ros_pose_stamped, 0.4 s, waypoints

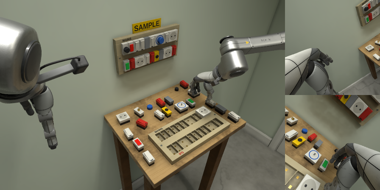R 575 -237 74, 0 -5 -100, 100 0 0, 58, tips 12 12 134, 25 86 136, 7 86 136, -12 85 131. L 502 364 315, 0 0 -100, -100 0 0, 104, tips 9 10 133, 25 -112 135, 6 -113 135, -11 -113 131. Base. Camera 140 355 605, 67 -43 -60, -56 -83 -2
right_pose: {position: {x: 0.5752, y: -0.2374, z: 0.0735}, orientation: {x: 0.706, y: 0.708, z: -0.015, w: 0.018}}
right_gripper: {position: 0.0578}
right_thumb: {thumb_x: 0.0123, thumb_y: 0.0123, thumb_z: 0.1336}
right_index: {index_x: 0.0251, index_y: 0.0862, index_z: 0.1356}
right_middle: {middle_x: 0.0069, middle_y: 0.0864, middle_z: 0.1355}
right_ring: {ring_x: -0.0115, ring_y: 0.0846, ring_z: 0.1308}
left_pose: {position: {x: 0.5018, y: 0.3640, z: 0.3152}, orientation: {x: 0.707, y: -0.707, z: 0.000, w: 0.001}}
left_gripper: {position: 0.1037}
left_thumb: {thumb_x: 0.0088, thumb_y: 0.0099, thumb_z: 0.1331}
left_index: {index_x: 0.0249, index_y: -0.1125, index_z: 0.1348}
left_middle: {middle_x: 0.0065, middle_y: -0.1126, middle_z: 0.1353}
left_ring: {ring_x: -0.0114, ring_y: -0.1132, ring_z: 0.1313}
base: {forward: 0.0000, left: 0.0000, turn_left: 0.000}

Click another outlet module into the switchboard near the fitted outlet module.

right_pose: {position: {x: 0.6611, y: -0.2949, z: 0.0615}, orientation: {x: 0.708, y: 0.706, z: 0.000, w: 0.002}}
right_gripper: {position: 0.0592}
right_thumb: {thumb_x: 0.0126, thumb_y: 0.0127, thumb_z: 0.1342}
right_index: {index_x: 0.0251, index_y: 0.0884, index_z: 0.1356}
right_middle: {middle_x: 0.0069, middle_y: 0.0887, middle_z: 0.1355}
right_ring: {ring_x: -0.0115, ring_y: 0.0885, ring_z: 0.1309}
left_pose: {position: {x: 0.5021, y: 0.3636, z: 0.3149}, orientation: {x: 0.707, y: -0.707, z: 0.000, w: 0.001}}
base: {forward: 0.0000, left: 0.0002, turn_left: 0.000}
